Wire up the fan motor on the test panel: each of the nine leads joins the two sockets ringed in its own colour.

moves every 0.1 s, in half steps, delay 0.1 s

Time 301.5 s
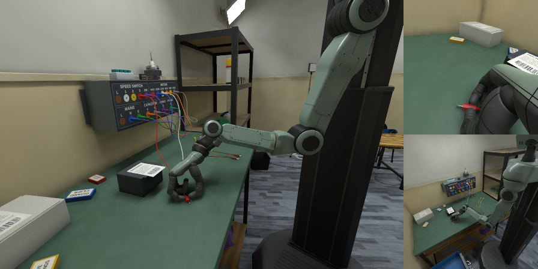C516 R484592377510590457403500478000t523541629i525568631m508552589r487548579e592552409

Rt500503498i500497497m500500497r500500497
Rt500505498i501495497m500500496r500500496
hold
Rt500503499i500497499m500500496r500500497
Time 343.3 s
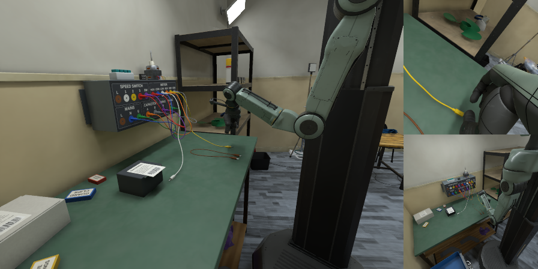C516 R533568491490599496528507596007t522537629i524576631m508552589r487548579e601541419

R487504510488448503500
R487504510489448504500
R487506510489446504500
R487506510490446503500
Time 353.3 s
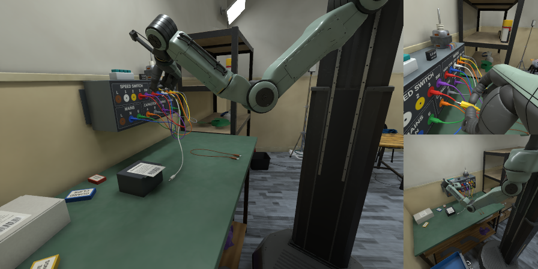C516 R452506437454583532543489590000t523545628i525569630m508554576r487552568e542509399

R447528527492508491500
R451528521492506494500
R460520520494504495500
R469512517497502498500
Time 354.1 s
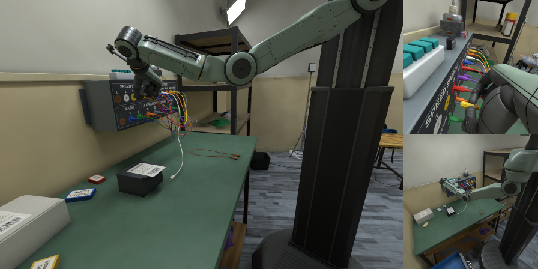C516 R436514445463588529550493586000t523545628i525569630m508554576r487552568e528490404

R497502500t500504498i500496498
R490502500
R483502499
R484500501
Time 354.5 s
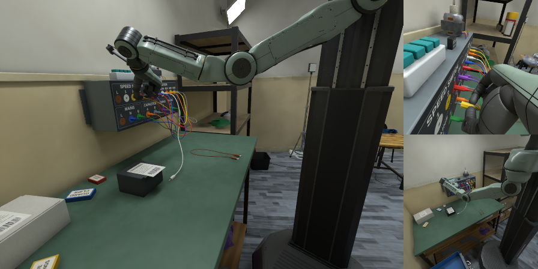C516 R435515445463588529550493586000t523545629i524569630m508554576r487552568e528489404

R490498503
R495500504
R496498502
R494496501
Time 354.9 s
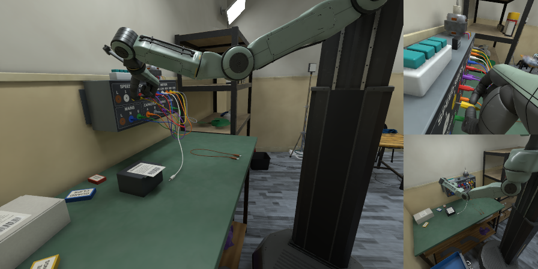C516 R432515445463588529550493586000t523545629i524569630m508554576r487552568e526485404

hold
R497496500
R498496503
hold
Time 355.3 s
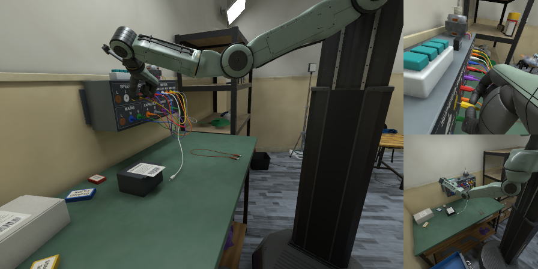C516 R432514446463588529550493586000t523545628i524569630m508554576r487552568e525484404

Rt501505498i501494498
Rt501506497i501493497
Rt501507497i501492496
Rt502509496i502491495
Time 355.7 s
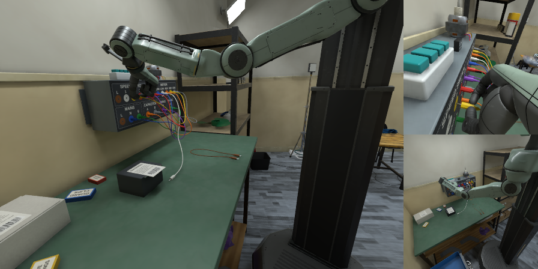C516 R432514446463588529550493586000t522545629i524569631m508554576r487552568e525484404

Rt502512494i502488493r500499500
Rt503520488i504481488m500500501r500499501
R499500502t504524485i505478485
Ri505477485
R498498503m500500499r500501499
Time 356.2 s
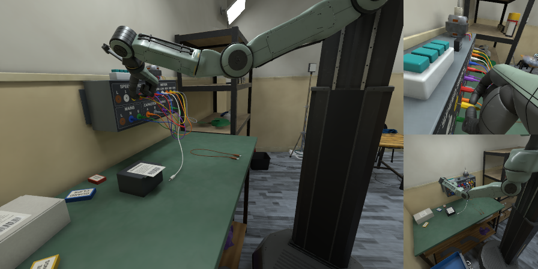C516 R432514446463588529550493586000t522545628i524569631m508554577r487551568e525484404

R494498505i505477484
R491500506
R488500506
R487498508
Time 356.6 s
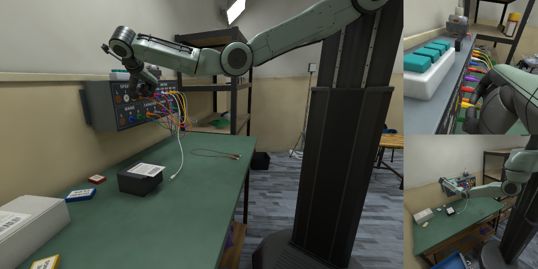C516 R431514446463588529550493586000t522545628i524569631m508554576r487552567e525482404

R487498508
R487500508
R484500508
R481500508
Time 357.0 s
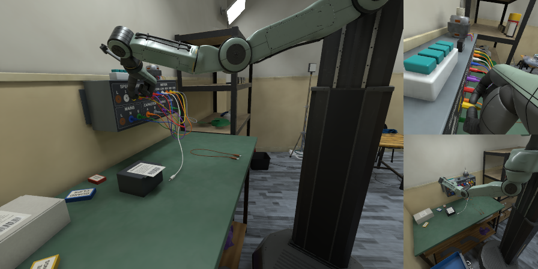C516 R430514446463588529550493586000t520546628i524569631m508554576r487552567e524479404

R480500510
R483500509
hold
hold
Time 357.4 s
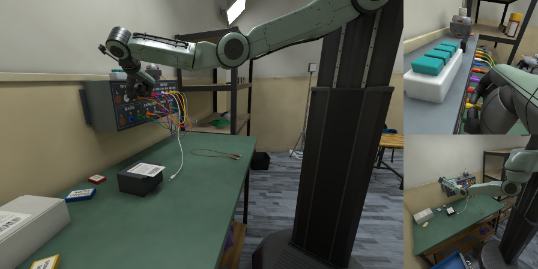C516 R428514447463588529550493586000t519546628i525569631m508554576r487552567e522476405

hold
R496500502t507519490i504481488
R500500500t503507497i502492496
Rt500499500i501500500
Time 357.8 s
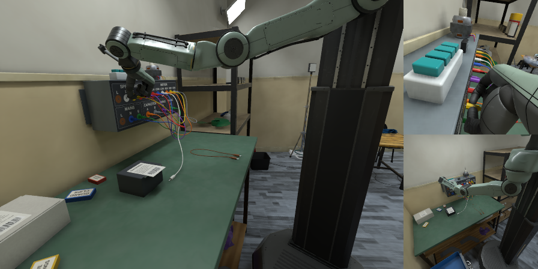C516 R428514447463588529550493586000t519546628i524569631m508554576r487552567e522476405

R500500500i500501500
R507498500500494500500i499501500
R517498498500486500500t500499500i499501500
R525502497500484500500t500497500i500503500
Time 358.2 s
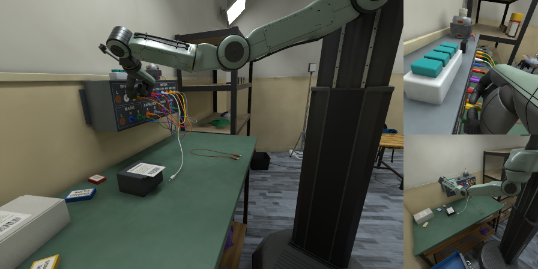C516 R428513448462588528549493587000t519544628i525571631m508554576r487552567e523480405

R526504495500486500500t501494500i500505500m500499503r500499503
R518506496500492500500t502493500m500498508r500499506
R508508499t502496500i499502499m500498509r500499506
Rt502499500m500499509r500499506
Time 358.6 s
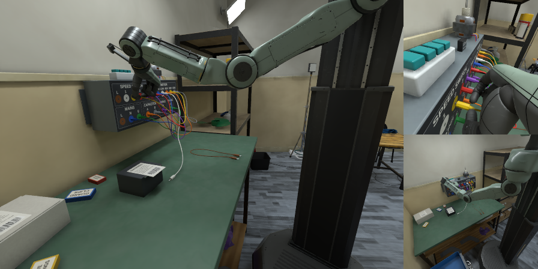C516 R433514446459588524540494592005t520539628i524575631m508553579r487551570e530492405

Rm500500506r500498505
R500504500t501501500i500499500m500501505r500498506
Rt500505501i500496501
hold
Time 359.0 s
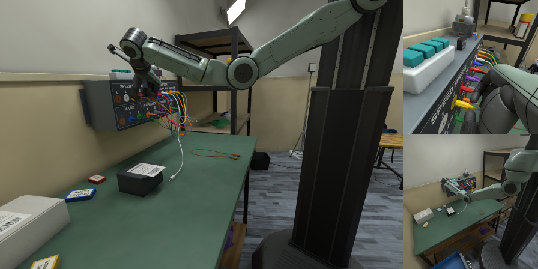C516 R433514446459588524540493592006t522538628i524575630m508552588r487549577e530493405

Rt500504500i500495500
Rt501503500i501495500
Ri501495500
Rt500503500i500495500
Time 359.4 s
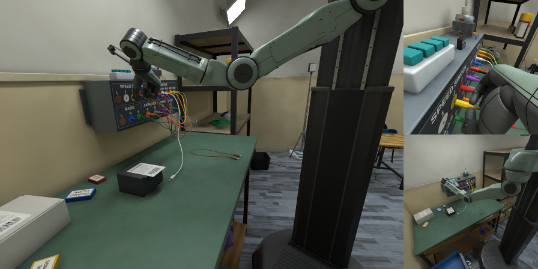C516 R433515446459588524540493592000t522543629i524569631m508553590r487549580e530493405

Rt500499500i500499500
Rt501507496i502493496m500500498r500500498
Rt502516491i503484490m500499496r500500496
Rt503522487i504479486
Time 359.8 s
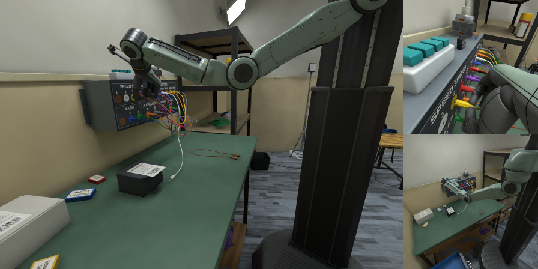C516 R433515446459588524540493592000t522544628i525566631m508553589r487549579e530493405

Rm500500496r500500496
Rt504523486i504478485m500500496r500500497
Rm500500496r500500497
Rt504523486m500500496r500501497
